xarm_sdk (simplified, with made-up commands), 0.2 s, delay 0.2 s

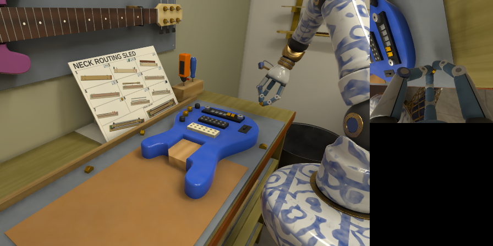R 386 -394 98, 30 30 -91, -65 -63 -42, 9, tips 0 -6 142, 15 2 146, -16 5 147. Base. Camera 139 558 459, 49 -75 -45, -83 -56 3
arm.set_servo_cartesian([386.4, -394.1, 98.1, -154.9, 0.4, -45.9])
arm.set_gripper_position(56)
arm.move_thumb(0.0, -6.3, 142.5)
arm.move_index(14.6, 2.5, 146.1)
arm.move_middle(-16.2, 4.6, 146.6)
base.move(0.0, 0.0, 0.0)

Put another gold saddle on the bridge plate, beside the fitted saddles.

arm.set_servo_cartesian([432.2, -318.8, 129.0, -155.1, -0.6, -71.4])
arm.set_gripper_position(0)
arm.move_thumb(0.0, -6.2, 142.5)
arm.move_index(1.9, 0.9, 140.7)
arm.move_middle(-2.9, 1.4, 140.5)
base.move(-0.1, 0.0, 0.0)
